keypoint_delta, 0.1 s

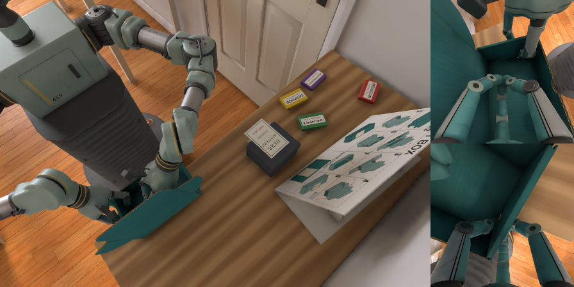R -332 783 164, 36 93 0, -81 31 -50, 4, tips 0 -14 144, 5 5 142, -5 6 142. L -232 721 170, -46 78 -42, -76 -10 64, 0, tips 0 7 147, 7 -3 147, -6 -4 146. Base. Camera 804, -7 90 43, 100 7 0

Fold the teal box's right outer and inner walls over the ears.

R500499501496502499503499503t500514493i485489489m513489490 L484492483487485489487485488t500495498i493503496m503503498 B500500500
